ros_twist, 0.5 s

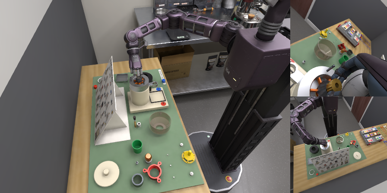R 516 -212 1039, 0 0 -100, -5 100 0, 20, tips 12 20 105, 20 53 106, 5 54 106, -8 34 56, -18 32 50. Base. Camera 595 539 1665, -10 -68 -73, -99 17 -2

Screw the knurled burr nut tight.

twist: {linear: {x: 0.001, y: -0.002, z: 0.000}, angular: {x: 0.00, y: -0.01, z: -1.09}}
gripper: {position: 0.002}
thumb: {thumb_x: 0.002, thumb_y: 0.034, thumb_z: -0.011}
index: {index_x: -0.003, index_y: -0.010, index_z: -0.006}
middle: {middle_x: 0.000, middle_y: -0.014, middle_z: -0.006}
ring: {ring_x: 0.000, ring_y: 0.000, ring_z: -0.007}
little: {little_x: 0.002, little_y: 0.002, little_z: -0.004}
cmd_vel: {linear: {x: 0.000, y: 0.000}, angular: {z: 0.000}}
